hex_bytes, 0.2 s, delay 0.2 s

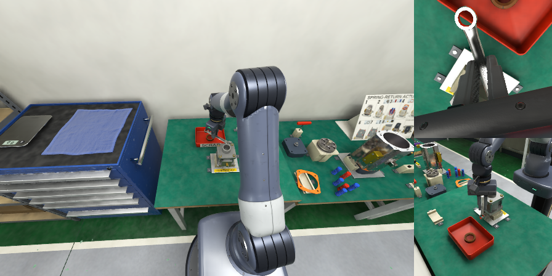R 42 617 540, -3 100 3, 60 0 80, 12. Base. Head -3 50. Camera 753, 0 77 64, 100 0 0

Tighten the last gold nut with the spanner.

7CF812803800800800FF2800800800800800
